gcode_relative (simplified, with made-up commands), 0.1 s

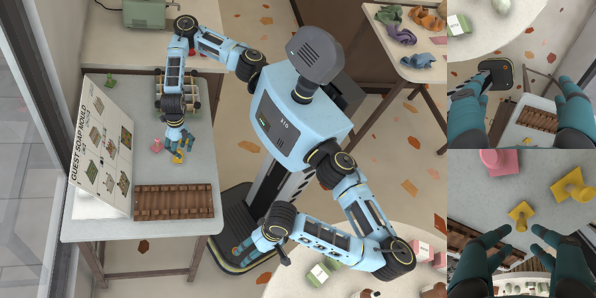R 356 -180 933, -7 27 -96, -97 -26 0, 29, tips 19 -23 131, 19 23 131, -19 23 131, -19 -23 131. L 345 297 1050, 0 0 -100, 100 -5 0, 112, tips 19 66 131, 19 -66 131, -19 -66 131, -19 66 131. Base. Camera 746 455 2031, -40 -42 -81, -85 51 16

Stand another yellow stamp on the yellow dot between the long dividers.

T1 G91 G1 X-0.2 Y1.0 Z-2.5 A0.0 B0.0 C0.0 S21.4
T1 M100 (thumb) 0.0 2.5 0.0
T1 M100 (index) 0.0 -2.0 0.0
T1 M100 (middle) 0.0 -2.5 0.0
T1 M100 (ring) 0.0 2.0 0.0
